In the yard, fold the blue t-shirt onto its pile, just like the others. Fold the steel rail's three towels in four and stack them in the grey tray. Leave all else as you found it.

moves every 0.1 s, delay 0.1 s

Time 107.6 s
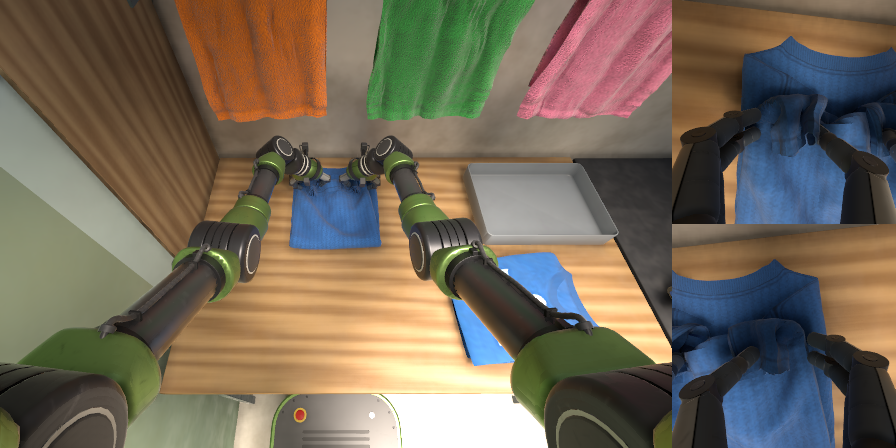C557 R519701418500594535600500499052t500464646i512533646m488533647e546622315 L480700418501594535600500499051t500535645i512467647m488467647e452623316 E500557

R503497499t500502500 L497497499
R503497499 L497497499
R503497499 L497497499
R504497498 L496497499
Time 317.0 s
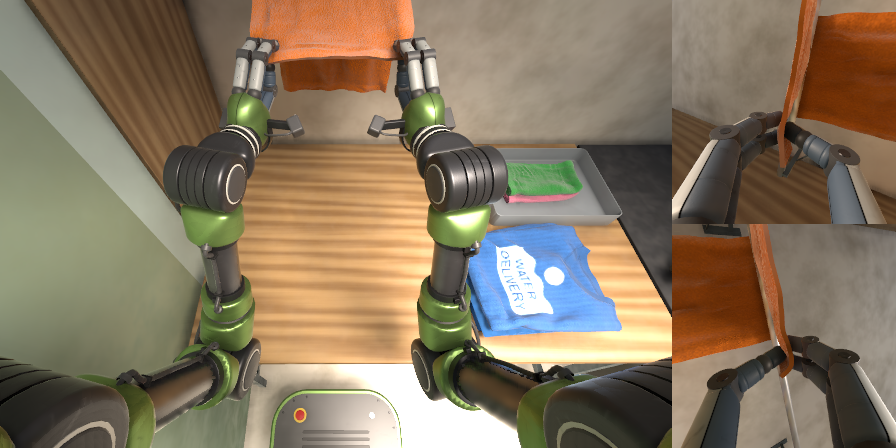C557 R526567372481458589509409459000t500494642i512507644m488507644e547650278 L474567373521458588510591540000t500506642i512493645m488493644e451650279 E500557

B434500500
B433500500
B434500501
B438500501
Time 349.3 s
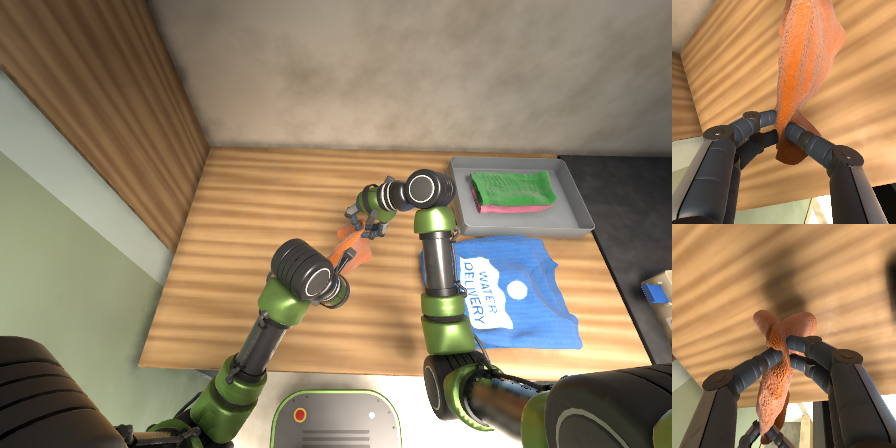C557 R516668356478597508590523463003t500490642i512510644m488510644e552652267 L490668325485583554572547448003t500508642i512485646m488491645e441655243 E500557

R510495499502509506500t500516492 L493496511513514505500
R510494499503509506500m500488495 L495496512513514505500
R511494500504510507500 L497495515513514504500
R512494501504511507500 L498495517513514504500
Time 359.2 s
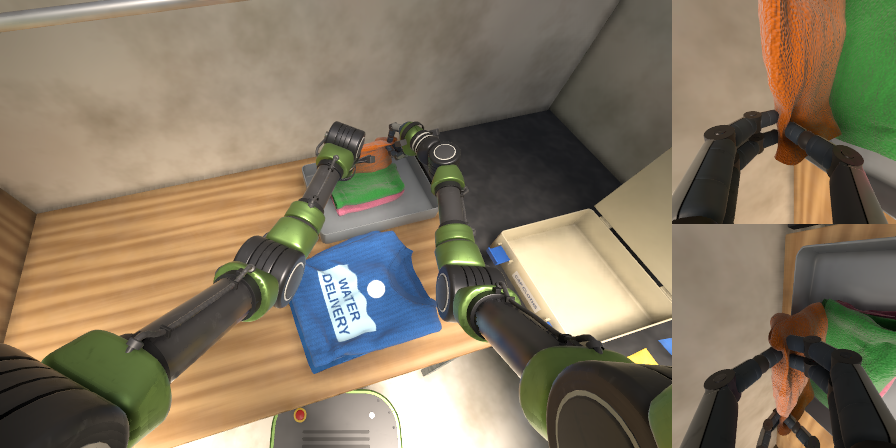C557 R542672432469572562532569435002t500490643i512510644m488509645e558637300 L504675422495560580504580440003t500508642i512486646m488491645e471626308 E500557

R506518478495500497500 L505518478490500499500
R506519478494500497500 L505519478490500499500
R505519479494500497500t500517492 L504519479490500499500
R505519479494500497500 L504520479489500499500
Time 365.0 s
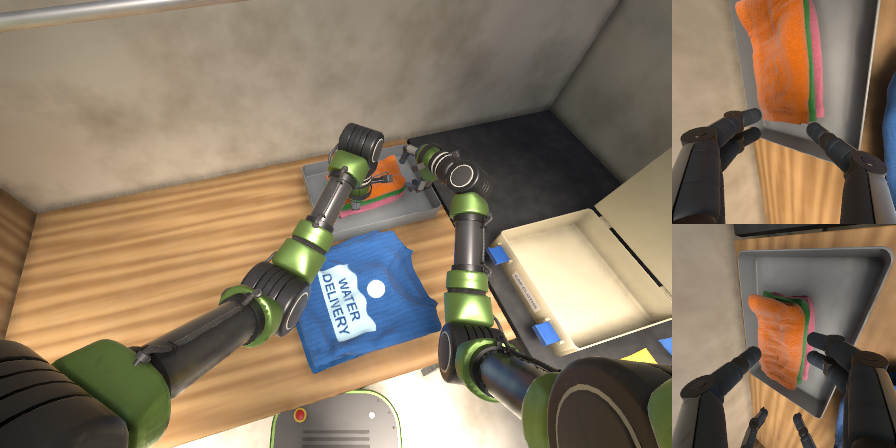C557 R550669402475584549538555425050t500466646i512533647m488533647e558649277 L511672392496581558505559419050t500534646i512467647m488467647e472633299 E500557

R510464484507501504500 L461486500514501494500
R512463481508501504500 L452487499517500494500
R513466481509501504500t500496500i500504500m500504500 L448489497519500494500t500504500i500496500m500496500
R514472481510502505500t500488500i500512500m500512500 L447490494520501495500t500512500i500487500m500488500
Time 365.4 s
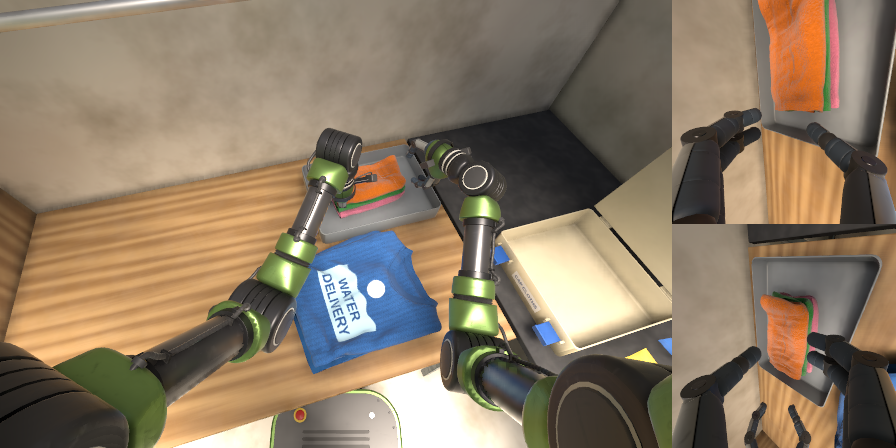C557 R553659398473579555535561429050t500466646i512533647m488533647e559650273 L501668392501573568508568427050t500534646i512467647m488467647e464640292 E500557

R515477481510502505500t500480500i500520500m500520500 L447490490520501496500t500520500i500480500m500480500
R515481481510503505500t500475500i500525500m500525500 L448489486520501498500t500525500i500475500m500475500
R514483481509503504500t500475500i500525500m500525500 L449488483520500499500t500526500i500475500m500475500
R513486480509503504500t500479500i500522499m500522499 L450487480520500500500t500522499i500478499m500478499
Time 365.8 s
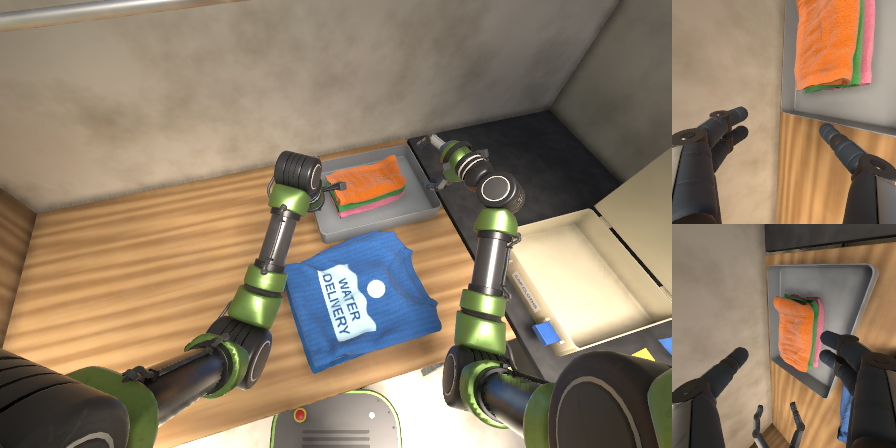C557 R558650393470571563530570435087t500447646i512552647m488551648e560652267 L484664391506557582511581443087t500553646i512449647m488448647e454649278 E500557

R513487480509503504500m500514499 L452486476519499501500t500513499
R513489481509503504500t500493499 L454484473519499502500t500506499i500493499
R512491481509503503500 L457482471519499502500t500502500m500498500
R512492481508503503500 L460480469518499503500
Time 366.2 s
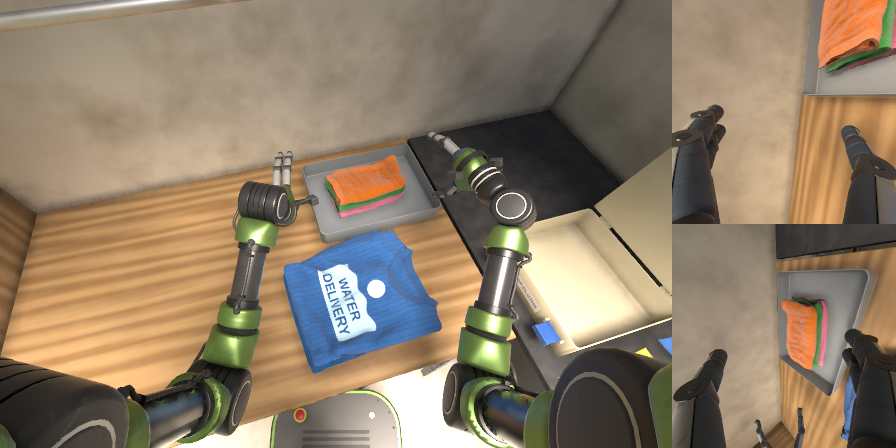C557 R562646387469563571524577442126t500426646i512574646m488574647e559654259 L469660385505538592511592461126t500574645i512427646m488427646e447654261 E500557

R511492481508503503500 L462479467518499504500
R511493481508504503500 L465477466517499505500
R511493481508504503500 L467475465517499505500
R510493481508504503500 L470474464516498506500
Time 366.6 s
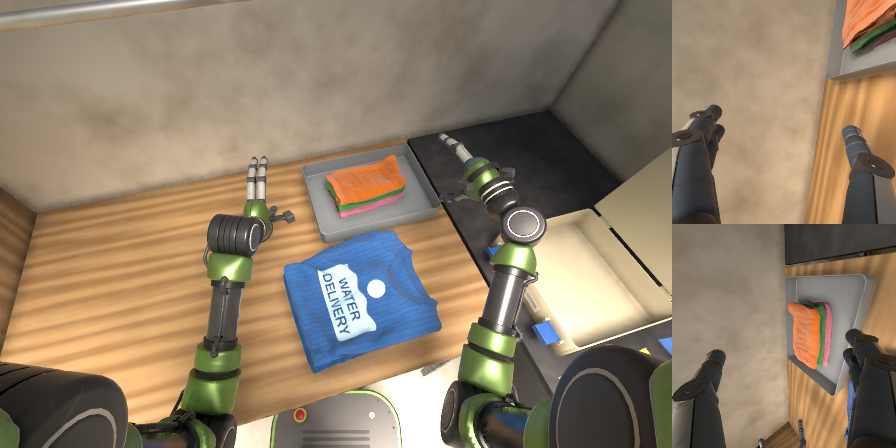C557 R566643381470555578520583448126t500425645i512574646m488574647e557655252 L456653375504519598508598480126t500575645i512426646m488426646e443655244 E500557

R510494481507503503500 L472473464515498506500
R508494484506503502500 L477476468513498505500
R506496487505502502500 L483480475510499504500
R503497492 L490487484507499503500
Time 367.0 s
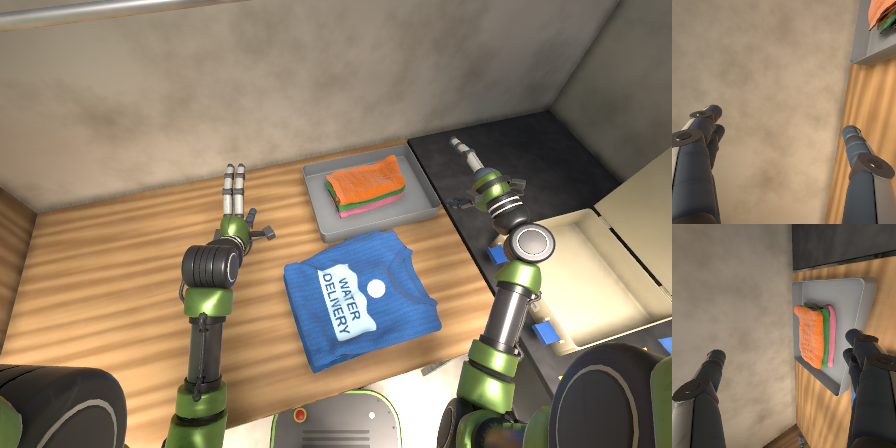C557 R570641376472548583515588454126t500425645i512574646m488574647e554655246 L447644365502503600502600497126t500575645i512426646m488426646e443653228 E500557

hold
hold
hold
hold
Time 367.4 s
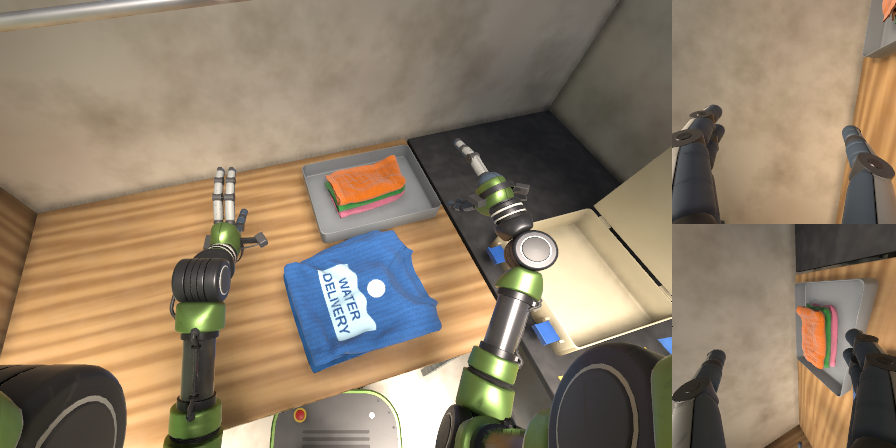C557 R570641374472545585514589457126t500425645i512574646m488574647e553655244 L444641361501497600500600503126t500575645i512426646m488426646e443652223 E500557

hold
hold
R501499499
hold
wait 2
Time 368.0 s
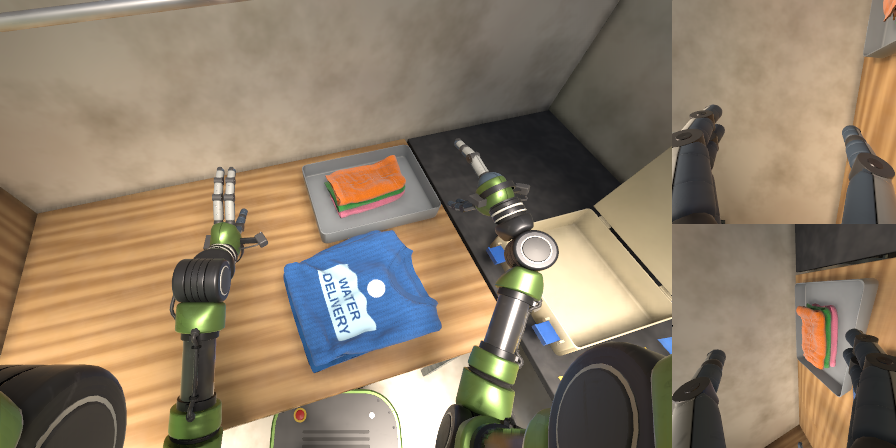C557 R571641374472545585514589457126t500425645i512574646m488574647e554655244 L444641361501497600500600503126t500575645i512426646m488426646e443652223 E500557

hold
hold
hold
hold
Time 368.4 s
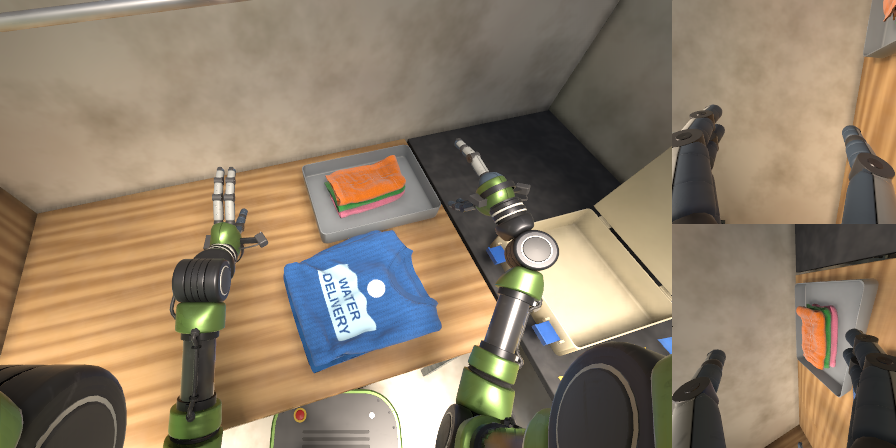C557 R571641374472545585514589457126t500425645i512574646m488574647e554655244 L444641361501497600500600503126t500575645i512426646m488426646e443652223 E500557

hold
hold
hold
hold
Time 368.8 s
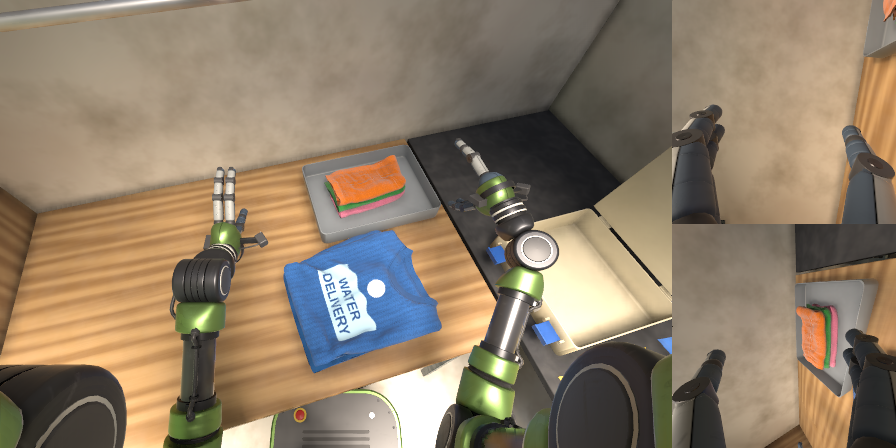C557 R571641374472545585514589457126t500425645i512574646m488574647e554655244 L444641361501497600500600503126t500575645i512426646m488426646e443652223 E500557

done
